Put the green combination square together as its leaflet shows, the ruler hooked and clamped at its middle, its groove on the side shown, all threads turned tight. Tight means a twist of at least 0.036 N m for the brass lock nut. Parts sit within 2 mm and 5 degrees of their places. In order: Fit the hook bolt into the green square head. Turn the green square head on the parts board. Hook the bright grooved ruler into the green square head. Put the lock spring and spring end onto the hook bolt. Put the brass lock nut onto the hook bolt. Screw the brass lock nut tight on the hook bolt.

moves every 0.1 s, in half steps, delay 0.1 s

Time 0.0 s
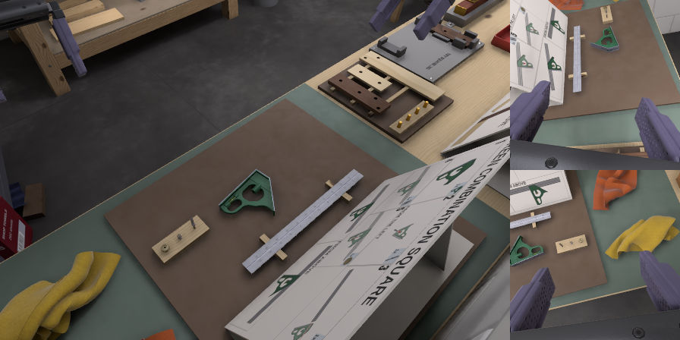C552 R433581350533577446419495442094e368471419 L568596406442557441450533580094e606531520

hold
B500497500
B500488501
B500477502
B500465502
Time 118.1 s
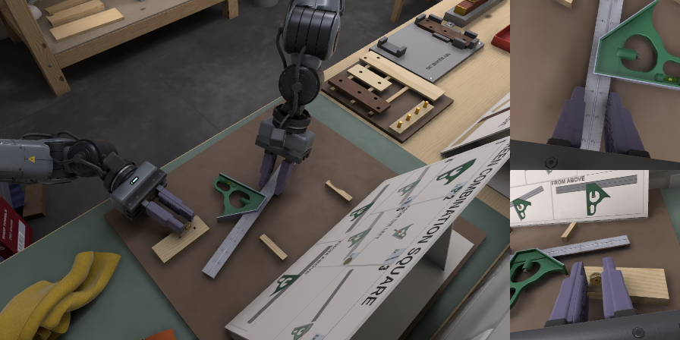C552 R473646336582524449447500415019e368589331 L511652359477590463415500553024e540552449

R502500500506500509500
R502500498511500516500
R505500495520500524500
R505502497527500529500
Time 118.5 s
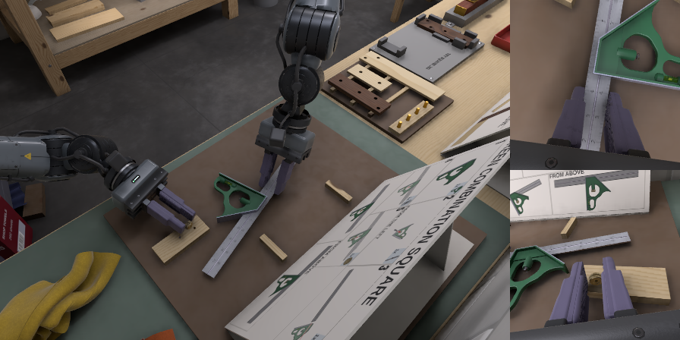C552 R473647336580535451447501415019e366583328 L511652359477590463415500553024e540552449

R505500497527498527500e483430472
R503500496526498525500
R503500496528496524500
R500504498532496524500
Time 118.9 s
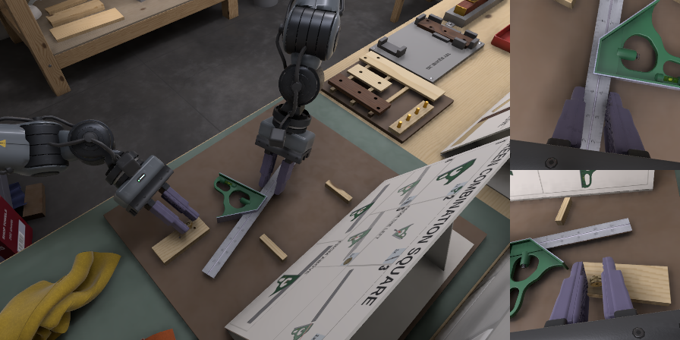C552 R474647335571559461447507415019e363571323 L511652359477590463415500553024e540552449

R501504496534496525500
R501504496534494523500
R500504498531494518500
R500504500524496513500
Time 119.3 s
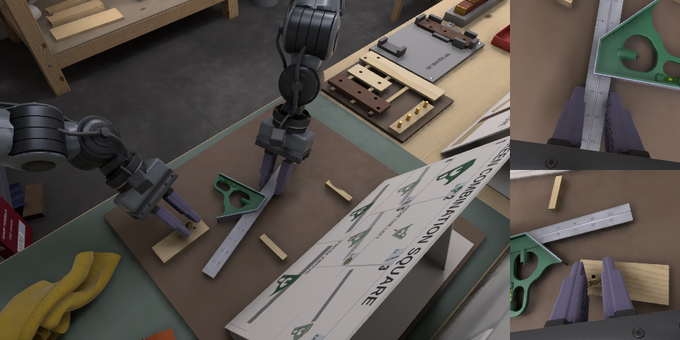C552 R475647334561577479448519417019e365566322 L511652359477590463415500553024e540552449

R500502500515498509500
R500502500507498505500
R500500500504498501481
hold
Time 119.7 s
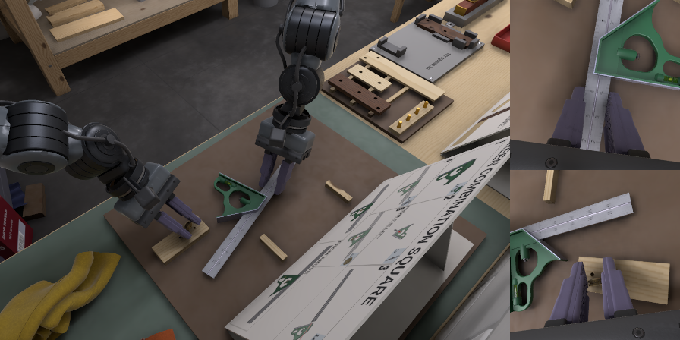C552 R474648334557582488448524418019e366564321 L511652359477590463415500553024e540552449

hold
hold
hold
hold
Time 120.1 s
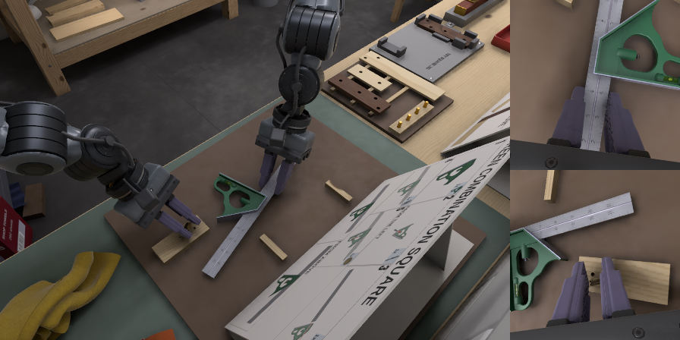C552 R474648334557581489449525418014e366564321 L511652359477590463415500553024e540552449

hold
hold
R502496500
R502490500
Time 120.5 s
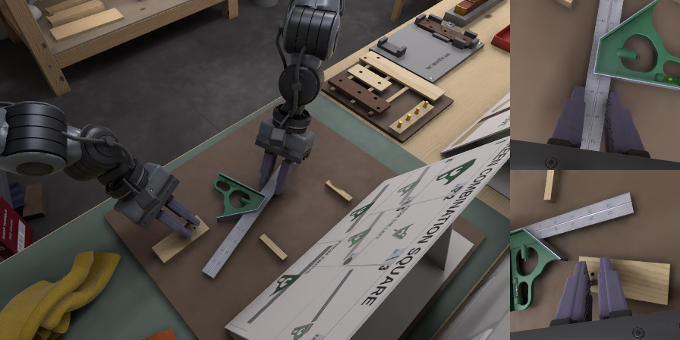C552 R474648334557581489449525418013e366564321 L511652359477590463415500553024e540552449

R509486506
R518486513498500502500
R532488526e543492496
R544490537498500502500e557500498
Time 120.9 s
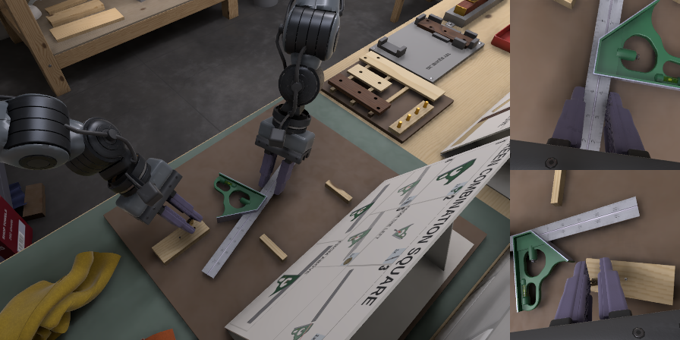C552 R477645336557581488448524418013e371563321 L511652359477590463415500553024e540552449

R553494542e567506502
R557498545498500502500
R553500542
R548502539498500502500
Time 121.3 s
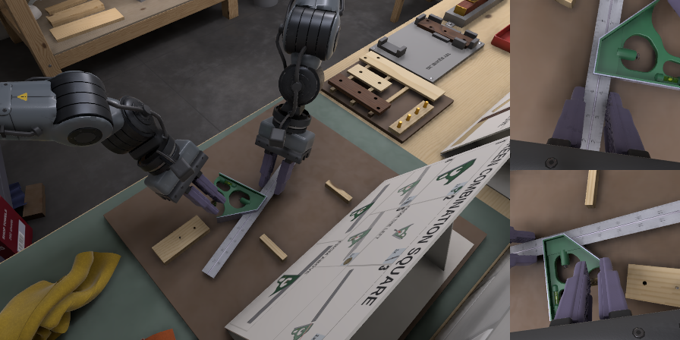C552 R489644346556582487449522417013e386565322 L511652359477590463415500553024e540552449

R535508529
R523510518
R511510508
R504508503
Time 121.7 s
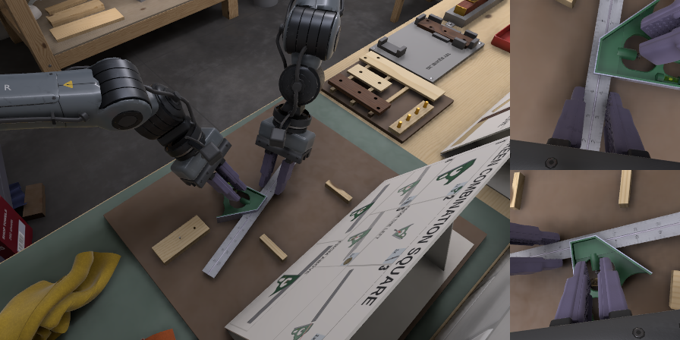C552 R495645351555582486448521417013e393567324 L511652359477590463415500553024e540552449

R500506500
R500502500
hold
hold
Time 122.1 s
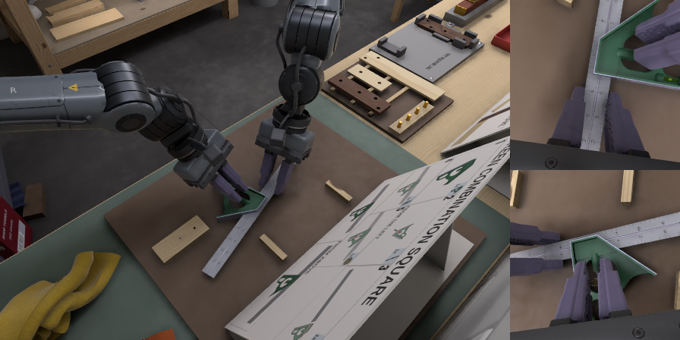C552 R496647352555582486448521417013e394568324 L511652359477590463415500553024e540552449

R500504500
R498510500
R498514500
R498514500
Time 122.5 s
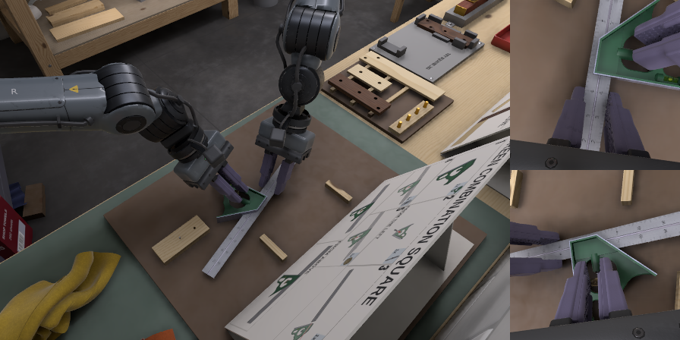C552 R496648352555582486448521417013e394568325 L511652359477590463415500553024e540552449

R500510500
R502506498
R502504498
R502502498
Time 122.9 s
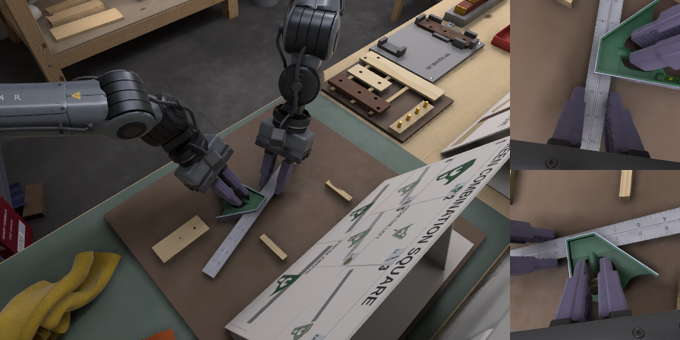C552 R496650351555582486448521417013e394569325 L511652359477590463415500553024e540552449

R505500497502500498500
R505500495
R505500497
R505500497
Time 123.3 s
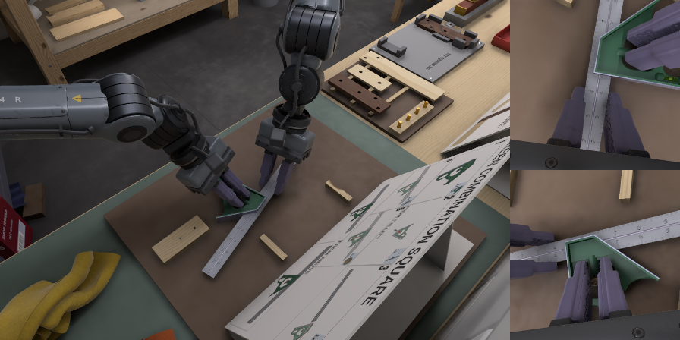C552 R497650351556582487448522417013e394569325 L511652359477590463415500553024e540552449

R507500497
R507500495
hold
R505500497500500498500
